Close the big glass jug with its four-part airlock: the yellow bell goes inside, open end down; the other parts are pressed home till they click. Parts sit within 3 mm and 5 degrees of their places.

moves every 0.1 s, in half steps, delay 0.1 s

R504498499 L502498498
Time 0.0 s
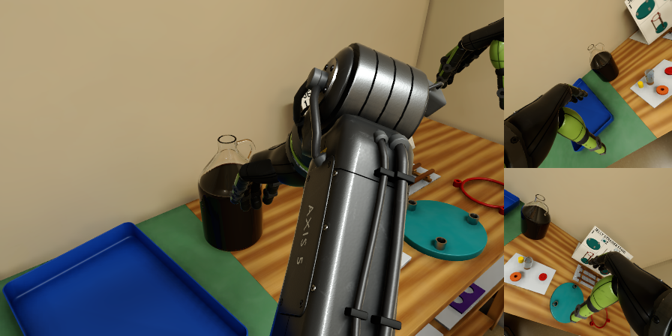C532 R593560403500600500448500585096t515488623i521606624m504606625r487607622l472604602e674547386 L510575337501600500553499415096t515512623i521394624m504394625r487393622l472396602e506569255

Lm500502500
Li498500500m500519499r500511501l500502501
Li496500500m500544485r500542494l502524507
Li495500500m502554462r502563467l506554496
Lm502539457r503549448l507560468
Li498500500m502516470l505537455
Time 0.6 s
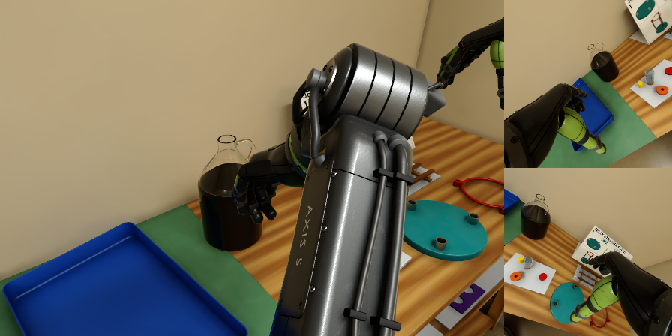C532 R593560403500600500448500585096t515488623i521606624m504606625r487607622l472604602e674547386 L510575337501600500553499415080t515512623i517394624m504440608r488439612l474425609e506569255

Ll501510466
Lm500501494l500500486
Lm500500496r500500498l500498495
Lm500500497r500499496l500499497 B500502497
B499506488
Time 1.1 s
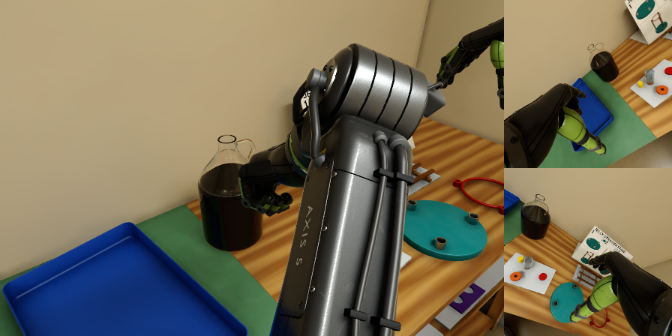C532 R593560403500600500448500585096t515488623i521606624m504606625r487607622l472604602e674547386 L510575337501600500553499415072t515512623i515394624m506456576r490460570l479462562e506569255

R500498498 Lr500500498 B497511476
Lr500500499 B496516464
B495522454
L500498498 B494527445
B494530437
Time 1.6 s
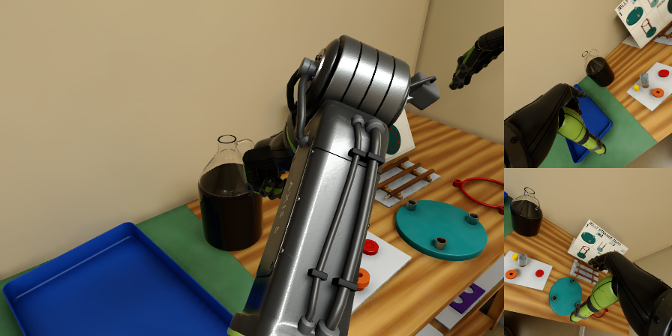C532 R601560402500600500457500590096t515488623i521606624m504606625r487607622l472604602e679547377 L511575344501600500544499410072t515512623i515394624m506456574r490460566l478461560e498569263

B494533430
B493535425
B493536423
R502498498 B493537422
B494537423
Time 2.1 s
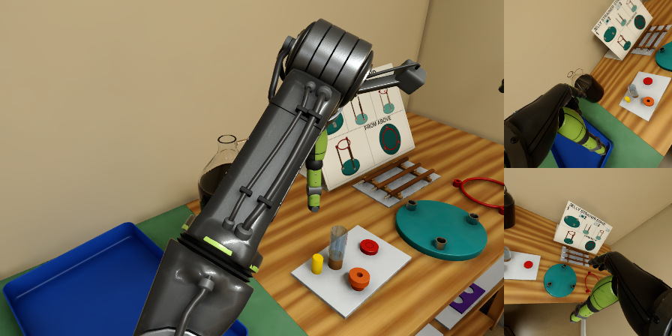C532 R618560394500600500482500598096t515488623i521606624m504606625r487607622l472604602e687547349 L516575362501600499519499402072t515512623i515394624m506456574r490460566l478461560e483569287

B494535427
B494532432
B494529439
B494525447
B495520457
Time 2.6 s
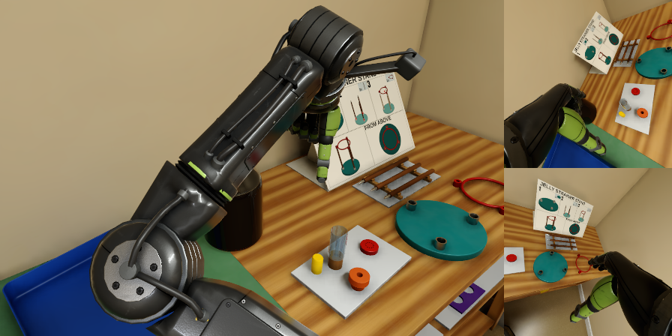C532 R632560383500600500509500600096t515488623i521606624m504606625r487607622l472604602e688547321 L526575379501600499492499400072t515512623i515394624m506456574r490460566l478461560e474568316

B497515468
B498510479
B499504491
hold
hold
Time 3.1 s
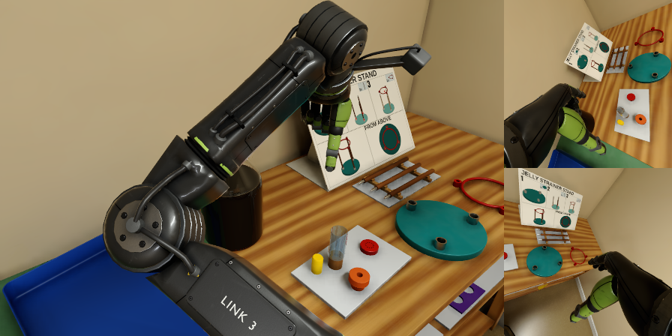C532 R637560377500600500520500598096t515488623i521606624m504606625r487607622l472604602e686547310 L531575385500600499482499402072t515512623i515394624m506456574r490460566l478461560e473568327

L502514500t500490502i500510502 B500500500
L500534502t500488502i500511502
L497556506500494500500t500487501i500513501
L499572508500490500500t500490500i500511500
L498590510500486500500t500491499i500510499
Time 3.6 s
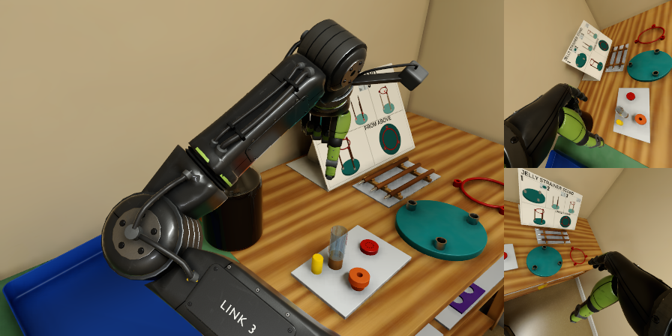C532 R637560377500600500520500598096t515488623i521606624m504606625r487607622l472604602e686547310 L531582386500600499483499401054t515500625i515407626m506456574r490460566l478461560e471572327

L498600512502482500500t500491500i500510500
L495604513502482500500t500490500i500506500
L495604513500482500500t500491500i500505500e487528492
L496606511500482500500t500498500i500504500e494524497
L498604512502482500500t500498500e494524499
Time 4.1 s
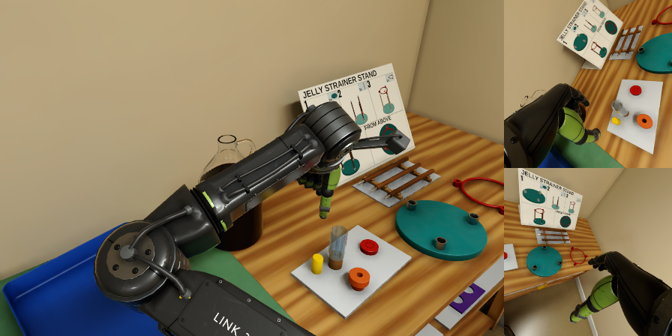C532 R637560377500600500520500598096t515488623i521606624m504606625r487607622l472604602e686547310 L530610390500600499499499400032t515485625i515420625m506456574r490460566l478461560e467581325

L502598509502482500500t500497499i500505499
L507586507502484500500t501484497i501516497m500500497r500500498l501500498
L511570504500488500500t500496499i500505499m500500499r500500499l501500499
L514554503500492500500t499504501i499495501m500500501r500500501
L510534500r500500501l500500501
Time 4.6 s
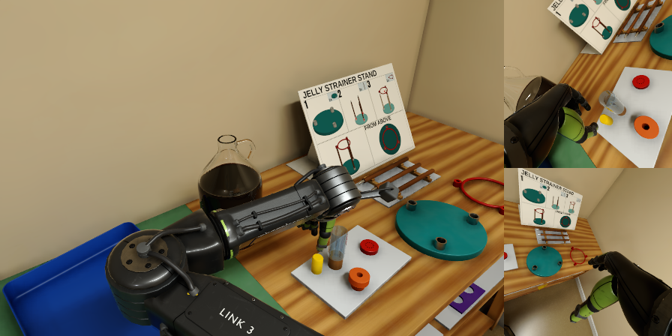C532 R637560377500600500520500598096t515488623i521606624m504606625r487607622l472604602e686547310 L530635392500600500514500401015t516475623i516433624m506456572r490460565l479461559e468587327

L506520499
L504508499t500501500
hold
hold
hold
hold
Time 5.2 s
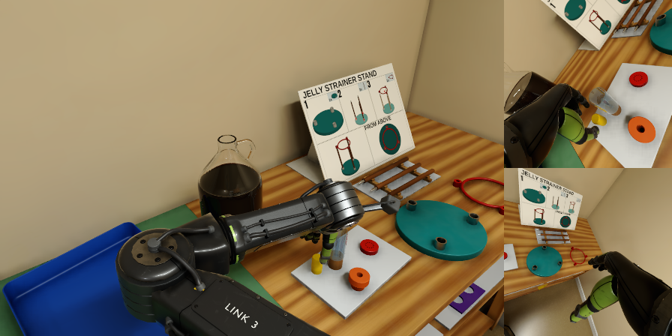C532 R637560377500600500520500598096t515488623i521606624m504606625r487607622l472604602e686547310 L532641393500600500515500401027t515482624i515424625m506456574r490460566l479461560e469588329

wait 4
L503496496
hold
L503496496
hold
hold
L498510498t500494500i500505500
L496524499
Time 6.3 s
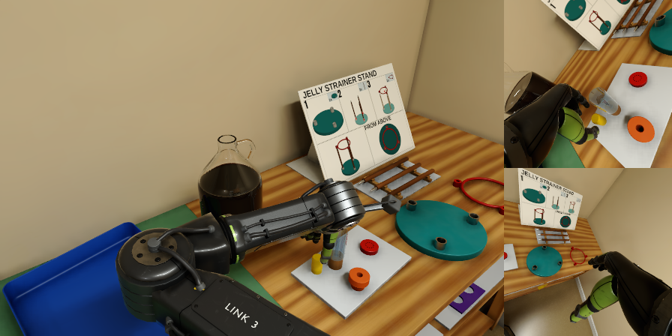C532 R637560377500600500520500598096t515488623i521606624m504606625r487607622l472604602e686547310 L532641392500600500515500401027t515482624i515424625m506456574r490460566l479461560e469588329

L496528499i500505500
L498522498t500496500i500505500
L500514498t500496500i500505500
L502508498t500496500i500505500
L502502498t500496500i500505500
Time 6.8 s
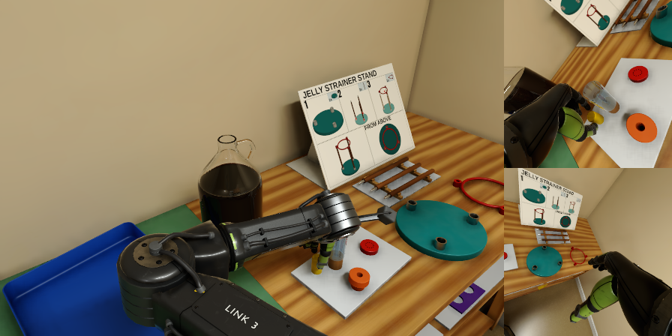C532 R637560377500600500520500598096t515488623i521606624m504606625r487607622l472604602e686547310 L531647393500600500515500401016t515475624i515432626m506456574r490460566l479461560e469590329

Lt500495500i500505500
Lt500495500i500506500
Lt500497499i500504499
L500498498t501492497i501509497m500500498r500500498l500500498
Lt501486496i502514495m500500497r500500497
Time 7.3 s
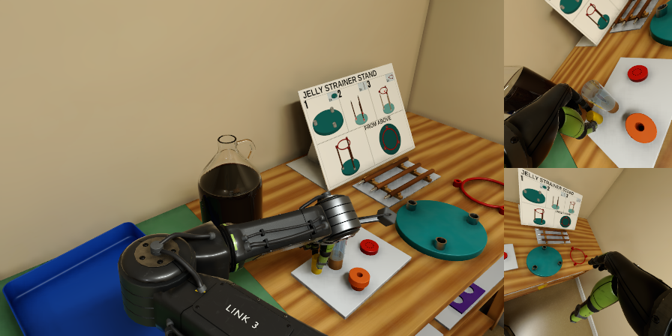C532 R637560377500600500520500598096t515488623i521606624m504606625r487607622l472604602e686547310 L531648393500600500515500401010t515471625i515436626m506456574r490460566l479461560e469591329

Lt501486496m500500497l501500497
Lt501485496i502514496m500500497r500500497
Lm500500497r500500497l501499497
Lm500500497r500500497
L500494498m500500497r500500497l500500498
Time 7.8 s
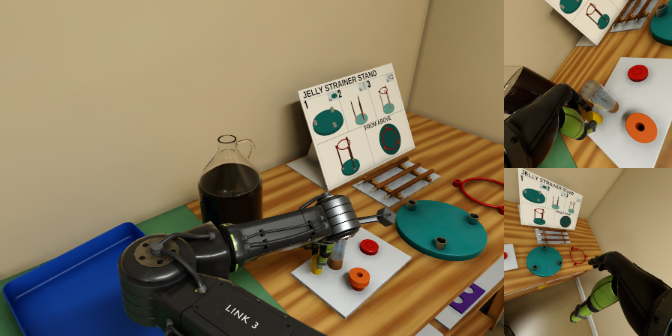C532 R637560377500600500520500598096t515488623i521606624m504606625r487607622l472604602e686547310 L531648393500600500515500401009t515471624i515437625m506456570r490460562l479461556e469591329

L500482498m500500497r500500497l500500498
L500466498500502500500
L498448500500510500500m500500497r499499498l500499498
L493432503500520500500e490478480
L497418504500526500500e491478482
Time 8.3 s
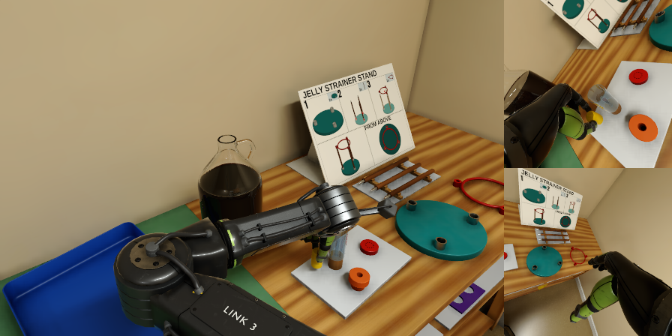C532 R637560377500600500520500598096t515488623i521606624m504606625r487607622l472604602e686547310 L531641393500600500512500401009t515471624i515437626m506456566r490460558l479460552e468589328

L506410503500528500500m500499498r500499499l500499499e498482491
L524420504500526500500e509478508
L540434505500524500500
L548462507500520500500r500498499
L545486508502516500500
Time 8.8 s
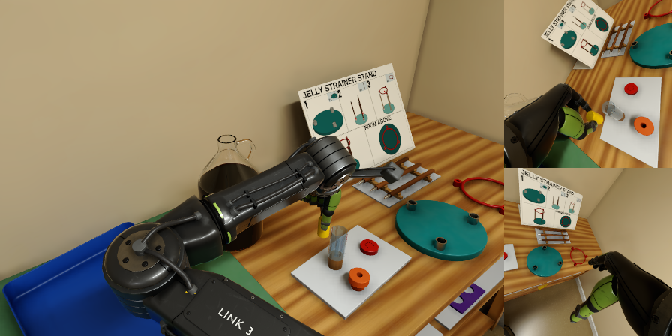C532 R637560377500600500520500598096t515488623i521606624m504606625r487607622l472604602e686547310 L535621395500600500488500401010t515471624i515437626m506455563r490458556l478458551e469583327

L533498506
L520502504500502500500
L510502500
hold
hold
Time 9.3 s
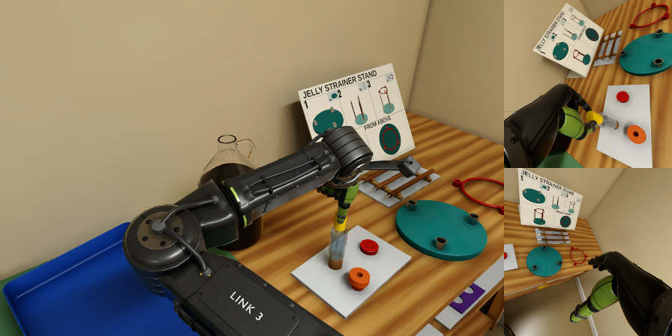C532 R637560377500600500520500598096t515488623i521606624m504606625r487607622l472604602e686547310 L542620397500600500481500402010t515471624i515437626m506455563r490457556l478458551e473581332

hold
hold
L502498498
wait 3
L502506498504500501500
L502516498
L501526496502500500500
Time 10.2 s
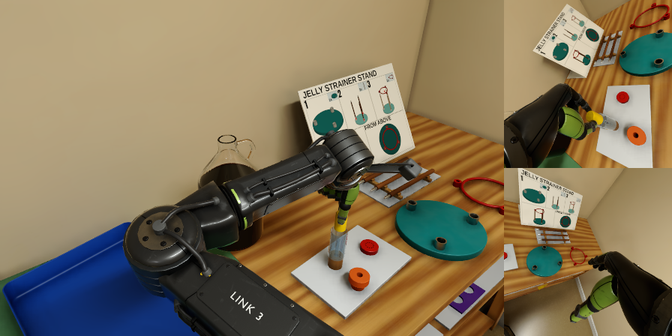C532 R637560377500600500520500598096t515488623i521606624m504606625r487607622l472604602e686547310 L542622397500600501481501402010t515471624i515437626m506455563r490457556l478458551e473582332

L500532498
L500530498
L500520498
L500508498
L502502498
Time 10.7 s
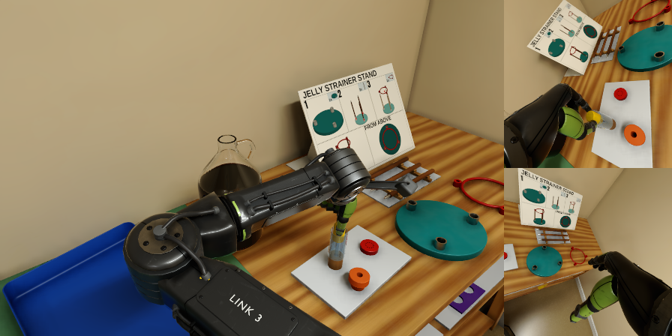C532 R637560377500600500520500598096t515488623i521606624m504606625r487607622l472604602e686547310 L542629397500600502481502402010t515471624i515437626m506455563r490457556l478458551e472585332

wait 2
L500498498t501489497i502511497
Lt500496499i500504499
Lt500501500i500499500
Lt500503500i500497500
Lt500505500i500495500
Lt500506500i500493500m500502503r500502504l500501504
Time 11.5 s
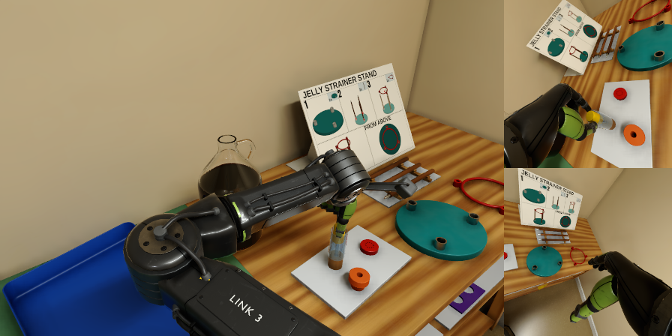C532 R637560377500600500520500598096t515488623i521606624m504606625r487607622l472604602e686547310 L542629397500600502481502402014t515473624i515435626m506455563r490457556l478458551e472585332

Lt500503500i500496500m500502506r500501503l500501503
Lt500503500i500495500m500501508
Lt500511502i502486502m499500521r500500502l500500502
Lt500524501i504477501m498484543r500500503
Lt500530498i507472498m498452550r500502506
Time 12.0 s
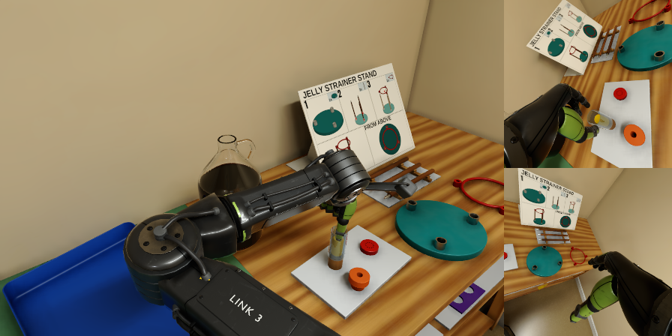C532 R637560377500600500520500598096t515488623i521606624m504606625r487607622l472604602e686547310 L542629397500600502481502402031t515484626i516419627m506458581r490458560l478459555e472585332

Lt500523497i506479497m501440534l500500502
Li504489498m502460512
Li502497499m502479501r500500502
Lr500500501l501500501
L503498496t500496501i501503501m500502500l501501503
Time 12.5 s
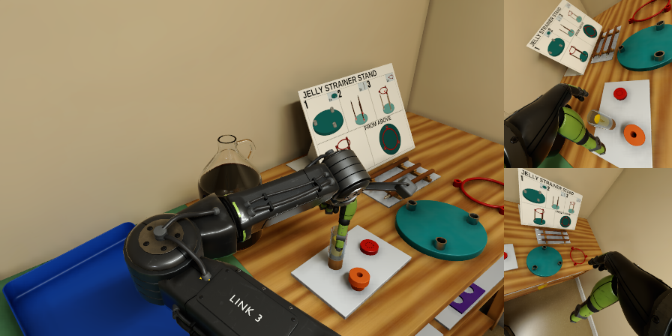C532 R637560377500600500520500598096t515488623i521606624m504606625r487607622l472604602e686547310 L542629397500600502481502402096t515512623i523395624m506399626r490460566l478459557e472585332

L511498496t500484501i500515501m500511499
L523496496502502500500m500511500
L539504499500504500500t500489500i500510500m500512500
L550518505500508500500t500491500i500509500m500512500e529492532
L552536516500512500500t500495500i500502500m500503500l500500499
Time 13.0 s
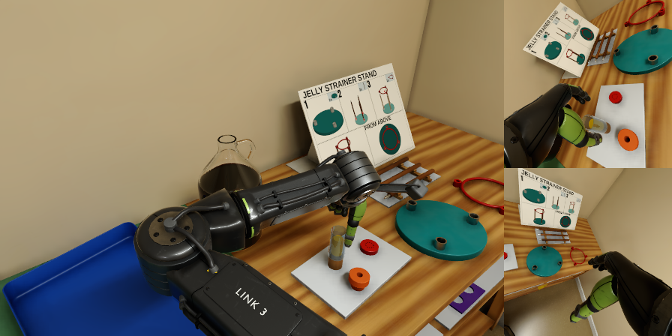C532 R637560377500600500520500598096t515488623i521606624m504606625r487607622l472604602e686547310 L548630397500600502479502402070t515495624i524410626m506410625r490460566l479460560e474584335

L548550527498514500500t500498500m500501500l500501500
L543556532498514500500t500499500i500499500m500501500
L539550532500514500500t501493500i500504500m500505500r500500499l500500499
L535540529500510500500t500498500i500504500m500504500r500499500l501500500
L530530524500508500500i500499500m500501500r500499500
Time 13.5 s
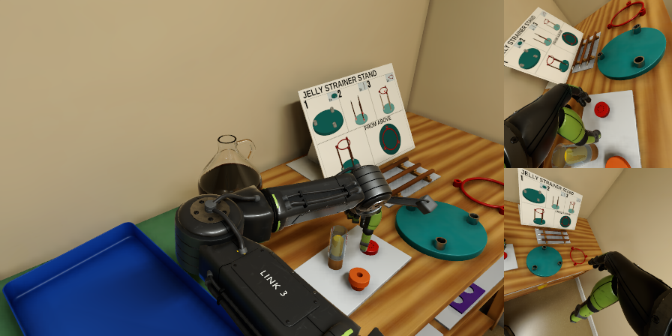C532 R637560377500600500520500598096t515488623i521606624m504606625r487607622l472604602e686547310 L560644405500600500467500406057t515488625i524415626m506416625r490460566l478461559e484587345

L521520516i500502500m500501500r500500501
L513510508
L506504501
L502500500
hold
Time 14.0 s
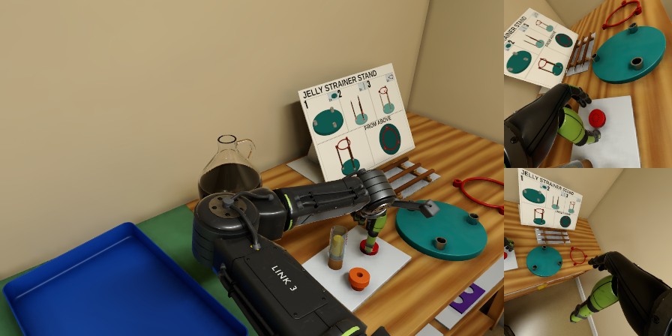C532 R638560377500600500520500598096t515488623i521606624m504606625r487607622l472604602e686547310 L564648408500600500464500407057t515489624i523417626m506417625r490460566l479461560e489589349

L500498498
hold
L500498498
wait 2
L500508500t500495500i500505500m500505500
L500520500e504504503
L500524500i500505500m500505500e504502503
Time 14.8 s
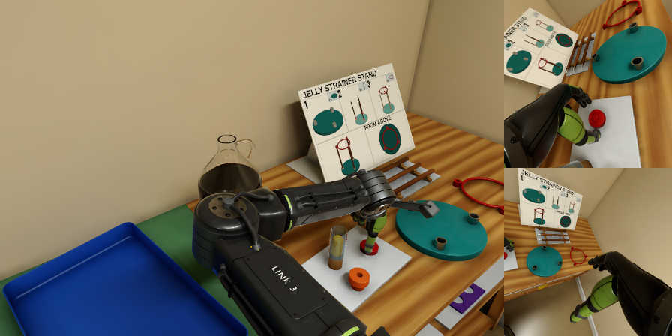C532 R638560377500600500520500598096t515488623i521606624m504606625r487607622l472604602e686547310 L564649409500600500464500407055t515488624i523419626m506419625r490460566l479461560e489590349

L502518500t500496500i500505500m500505500e504504503
L500512498t500496500i500506500m500505500
L500506498t500496500i500506500m500505500
L500502498t500496500i500506500m500505500
Lt500501500i500501500m500505500
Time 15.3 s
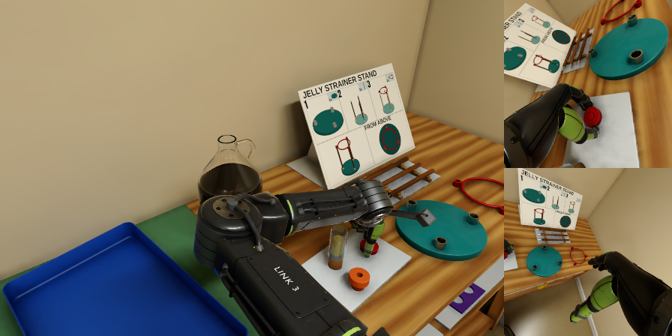C532 R638560377500600500520500598096t515488623i521606624m504606625r487607622l472604602e686547310 L564654409500600500464500407040t515482625i523427626m506427625r490460566l479461560e489591350

Lt500499500i500502500m500501500
L500500498500502500500t501483497i499509498m500507498r500500498l500500499
L500498498t503469492i498515496m500512495r500500497l500500497
L500498498t503468491i498516496m500513495
L500496498t503468490i498518495m499514495r500500497l501500497
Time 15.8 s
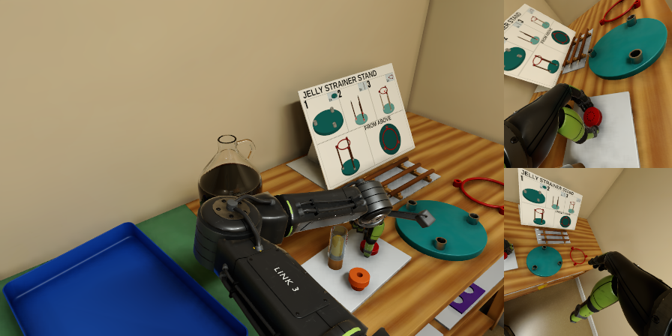C532 R638560377500600500520500598096t515488623i521606624m504606625r487607622l472604602e686547310 L564655409500600500463500407035t515480624i524430626m506431625r490460565l479461558e489591350

L500484498r500500497
L497470495r500500497l501499497
L490452490504500499500r500500497
L481440484507500497500
L475428481509500496500r500499497l500500498
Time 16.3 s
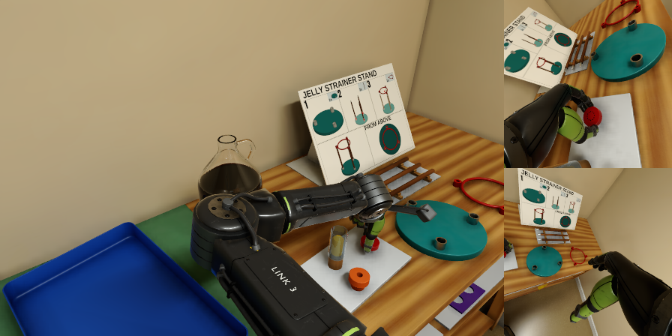C532 R638560377500600500520500598096t515488623i521606624m504606625r487607622l472604602e686547310 L563649408500600501464501407034t514479624i524430626m505431625r491460560l480460554e487589348

L472420478511500496500
L466420475511500496500
L460428472509500496500t504468489i498519494m500514494r499499499l500499499e456482453
L453444469509500498500t504464487i497521493m500516494r499499499
L447464468509500498500t504465488
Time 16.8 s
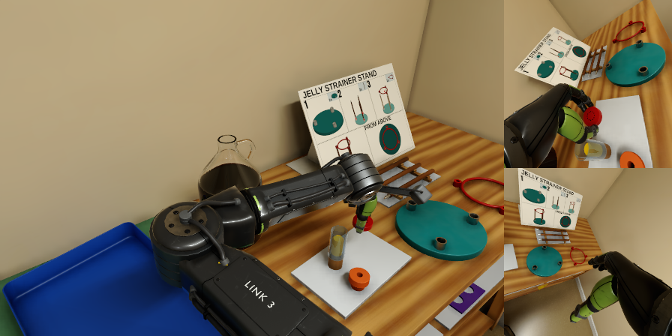C532 R638560377499600500520500598096t515488623i521606624m504606625r487607622l472604602e686547310 L556631403504599510464511407034t514479624i524430626m505431625r491459558l479460552e476585338

L451482470507500497500t504470491i497518495m500513496r500499499l500499499
L460494476504500499500i498518495
L474500485r500499499
L485502491
L495502495
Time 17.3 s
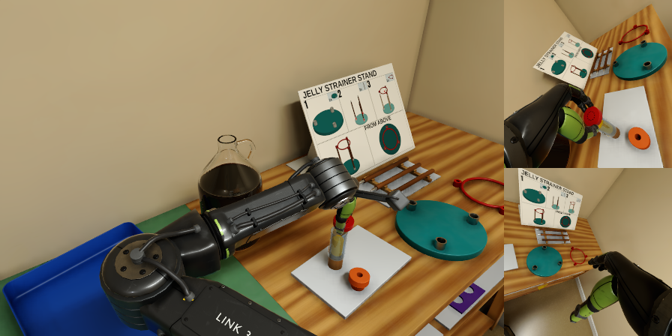C532 R637560377500600500520500598096t515488623i521606624m504606625r487607622l472604602e686547310 L543625396506598517464518408034t515479624i524430626m505432625r490458556l478458551e467587325

L499500496500500500500
hold
hold
hold
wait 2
L498508498
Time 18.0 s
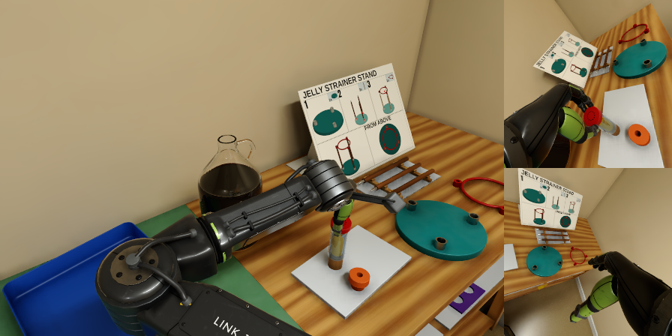C532 R637560377500600500520500598096t515488623i521606624m504606625r487607622l472604602e686547310 L542625396506598516464517408034t515479624i524430626m505432625r490457556l478458551e466588324

L498518498502500498500
L498518498
L500510498
L502502502
L505500505
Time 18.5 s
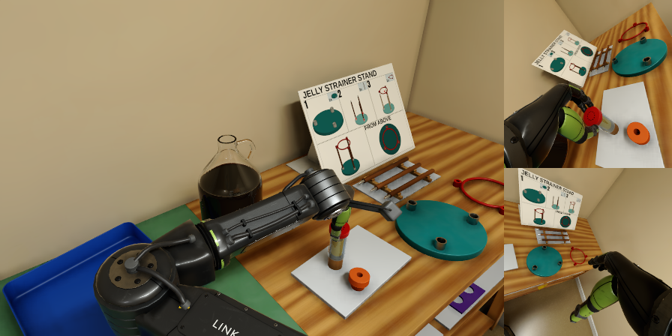C532 R637560377500600500520500598096t515488623i521606624m504606625r487607622l472604602e686547310 L541629396507598517464519408034t515479624i524430626m505432625r490457556l478458551e465589323

L505500505495500503500
L504502501491500504500t502469490
L502504500487500504500
L502504500485500505500
L502504500484500507500
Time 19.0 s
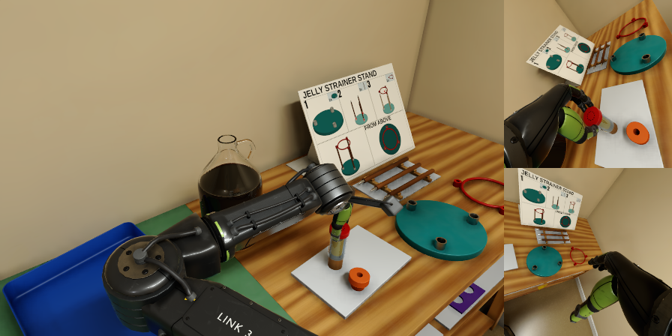C532 R637560377500600500520500598096t515488623i521606624m504606625r487607622l472604602e686547310 L542630397505599511464512407034t514479624i524430626m505431625r490457556l478458551e467588326

L504504501486500508500
L502502500491500504500
hold
hold
hold
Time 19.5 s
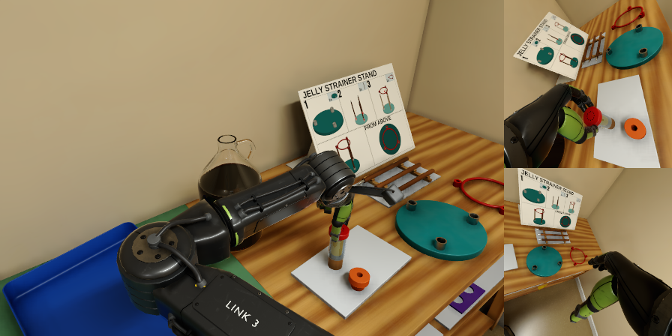C532 R637560377500600500520500598096t515488623i521606624m504606625r487607622l472604602e686547310 L542631397500600501464501407033t514479624i524430626m505431625r490457556l478458551e470586330

hold
Lt505470491
L501502496
L501510496498500502500
L498516498t505466488i497521494m500515494
L498522498t505462486i497523493m500517493
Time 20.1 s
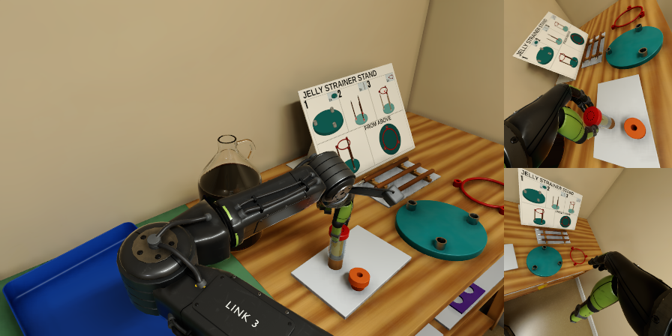C532 R637560377500600500520500598096t515488623i521606624m504606625r487607622l472604602e686547310 L542632397500600501464501407033t514479624i524430626m505432625r490457556l478458551e470587330

L496522497498500502500t506458483i497525491m500519492
L497520495m500518493
hold
hold
L498508498498500500500t502478494i497513497m500509497
L500500498500500500500t500501500i500501500m500501500e498496498
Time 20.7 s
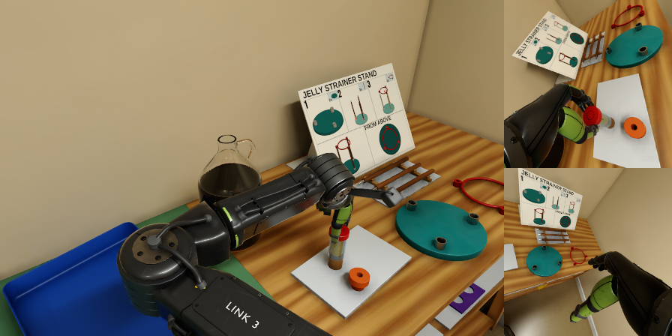C532 R638560377500600500520500598096t515488623i521606624m504606625r487607622l472604602e686547310 L542633397500600501464501407032t515478624i525430625m506432625r490457556l478458551e470587330

L500500498t500502500i500498500m500498500e498494498
Lt500503500i500496500m500496500
L503508494t500507500i500490500m500490500r500501502l500501501
L505516493i499491500m500490500r500503503l500502505
L507520495t500503500i499495500m500494500r500502506l500501504
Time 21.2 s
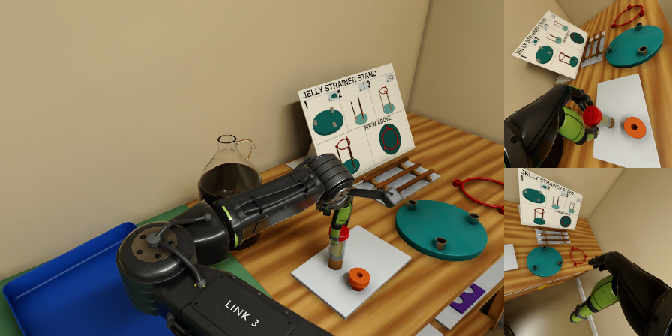C532 R637560377500600500520500598096t515488623i521606624m504606625r487607622l472604602e686547310 L542633397500600501464501407040t514482624i525426626m506429625r490458556l478458551e470586330

L505520497i499500500r500501504l500501503
L503512496500500500500m501500500r500500503l501501504
Lt501499500r500500502l501501504
Lr500500502
Lr500500502
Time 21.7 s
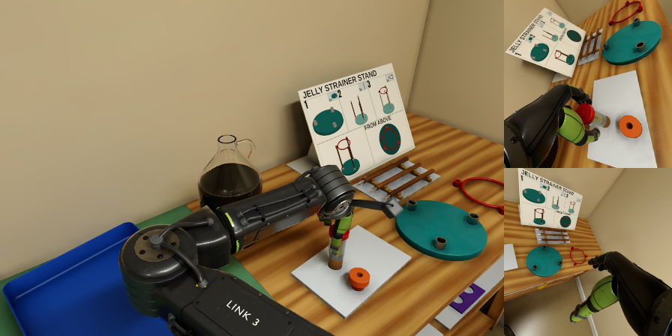C532 R637560377500600500520500598096t515488623i521606624m504606625r487607622l472604602e686547310 L542638396500600500464500407051t514487624i524420626m506421625r490460562l479461557e470588330

Lt500495500i500505499m500504500r500500503l500500501
L502498500
L502500500t500495500i500505500m500504500
Lt500496500i500504500m500504500
Lt500496500i500504500m500504500
L500498498t500496500i500505500m500504500
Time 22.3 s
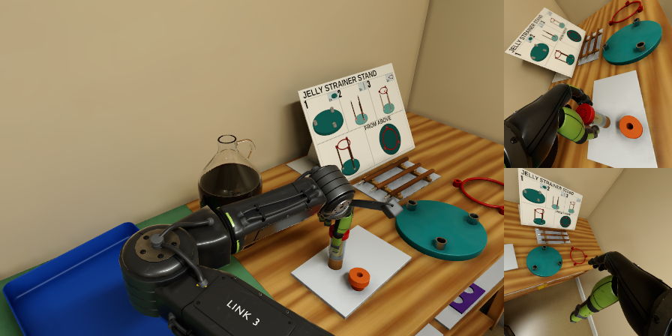C532 R637560377500600500520500598096t515488623i521606624m504606625r487607622l472604602e686547310 L542638397500600501464501407040t515481624i524427625m507426625r490460566l479461560e470588330

Lt500496500i500504500m500504500
Lt500496500i500504500m500504500
Lt500501500i500499500m500504500
L502492498t501486496i499506498m499506498r500499499l500500499
L502486498t503470490i498514496m499512495r500500497l501500497
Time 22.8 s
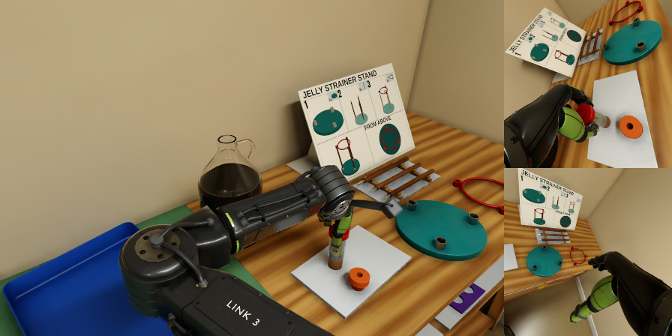C532 R637560377500600500520500598096t515488623i521606624m504606625r487607622l472604602e686547310 L542638397500600501464501407032t515478625i524431625m507431625r490460566l479461560e470588330

L500474498t504459483i498520494m499518492
L501464496r500500497l501499497
L503460493i497521493m500519492r500500497l501500497
L511462484r500500497l500500498
L523474462r500500497l500500498
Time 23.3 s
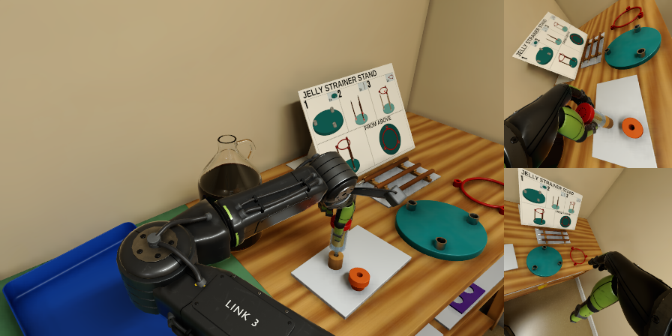C532 R637560377500600500520500598096t515488623i521606624m504606625r487607622l472604602e686547310 L543630396500600501464501407027t515474624i524432625m506432625r490460561l479461555e470586330

L533486443
L533490443t505461483r500499497l500499498e504486501
L529492453
L521496465
L512498478498500500500r499499499l500499499
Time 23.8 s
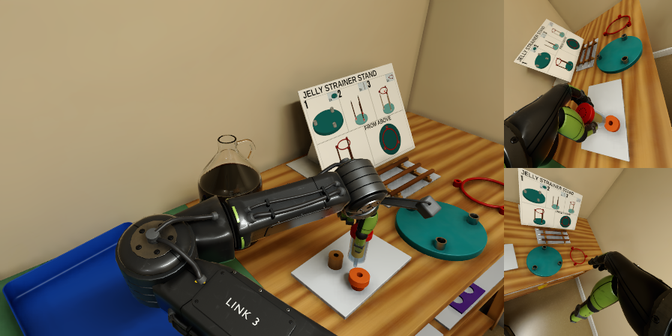C532 R638560377500600500520500598096t515488623i521606624m504606625r487607622l472604602e686547310 L550628383500600501464501407027t515474624i524432625m506432625r491459558l479460552e471583330

L506498489
hold
L503498496r500499499l500499499
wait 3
L500498498
hold
hold
L501506496502500498500
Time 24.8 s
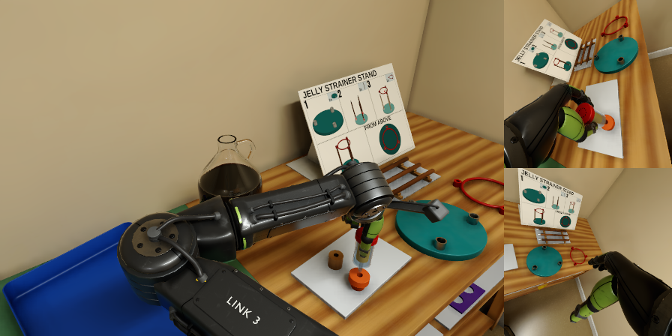C532 R637560377500600500520500598096t515488623i521606624m504606625r487607622l472604602e686547310 L552628381500600500464500407027t515474624i524432625m506432625r490458556l478458551e471583331

L501516496
L501520496502500498500
L500518498
L500510498
hold
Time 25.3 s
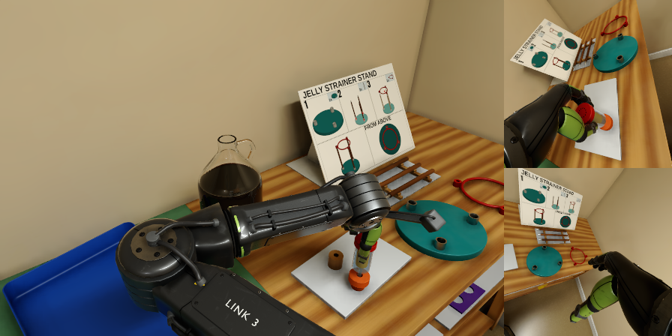C532 R637560377500600500520500598096t515488623i521606624m504606625r487607622l472604602e686547310 L551632381501600502464502407027t515474624i524432625m506432625r490458556l478458551e470585330

hold
hold
L502506498
L502516498
L500520498
L500520498
